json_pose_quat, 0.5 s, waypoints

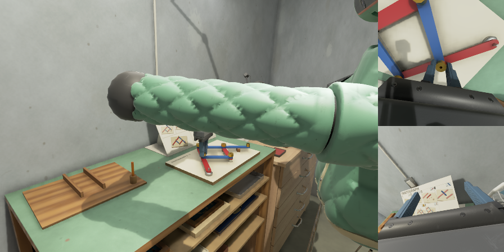R 623 -667 1183, 100 -3 -7, -5 -97 -23, 110. L 602 -250 939, 0 0 -100, 10 100 0, 25. Camera 308 676 1345, 35 -89 -28, -93 -37 0
{"right": {"position": [0.623, -0.667, 1.183], "rotation": [0.070, -0.726, 0.097, -0.677], "gripper": 0.110}, "left": {"position": [0.602, -0.250, 0.939], "rotation": [0.000, -0.050, -0.999, 0.000], "gripper": 0.025}}

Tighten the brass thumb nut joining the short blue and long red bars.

{"left": {"position": [0.602, -0.250, 0.938], "rotation": [0.000, -0.557, -0.831, 0.001], "gripper": 0.000}}
